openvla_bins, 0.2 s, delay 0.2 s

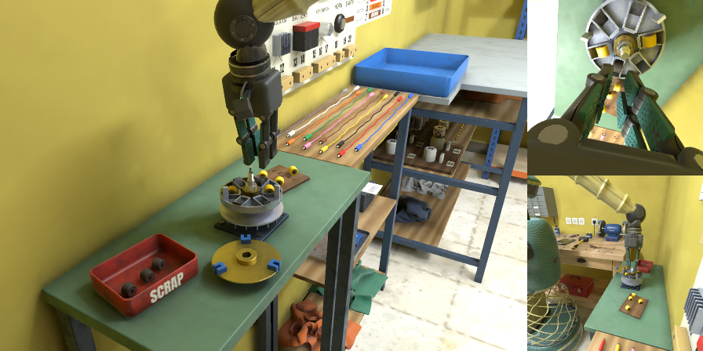R -6 -43 771, 9 79 61, -89 -21 41, 17. Camera 1294, -1 -89 -46

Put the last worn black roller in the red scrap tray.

128 128 128 128 128 128 39
